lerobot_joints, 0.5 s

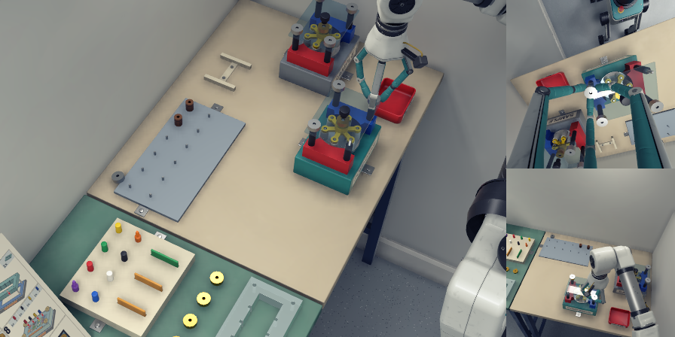R joints 93 81 -68 114 -82 108 169, 400 -366 144, 0 0 -100, 71 70 0, 21, tips 0 -16 199, 14 9 199, -16 8 199. Torso joints 285. Base. Camera 48 793 1439, 29 -53 -80, -85 -52 4
{"j1.pos": 93.1, "j2.pos": 80.7, "j3.pos": -68.2, "j4.pos": 113.7, "j5.pos": -82.4, "j6.pos": 108.3, "j7.pos": 169.4, "grip.pos": 12, "thumb_x.pos": 0.0, "thumb_y.pos": -16.2, "thumb_z.pos": 198.6, "index_x.pos": 14.3, "index_y.pos": 8.5, "index_z.pos": 198.5, "middle_x.pos": -15.6, "middle_y.pos": 7.7, "middle_z.pos": 198.7, "t1.pos": 284.8, "forward.pos": 0.0, "left.pos": 0.0, "turn_left.pos": 0.0}

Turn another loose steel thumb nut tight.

{"j1.pos": 95.8, "j2.pos": 80.7, "j3.pos": -71.2, "j4.pos": 113.6, "j5.pos": -82.1, "j6.pos": 107.9, "j7.pos": 115.2, "grip.pos": 17, "thumb_x.pos": 0.0, "thumb_y.pos": -22.0, "thumb_z.pos": 198.9, "index_x.pos": 18.7, "index_y.pos": 11.1, "index_z.pos": 198.7, "middle_x.pos": -20.4, "middle_y.pos": 10.6, "middle_z.pos": 199.0, "t1.pos": 284.6, "forward.pos": 0.0, "left.pos": 0.0, "turn_left.pos": 0.0}
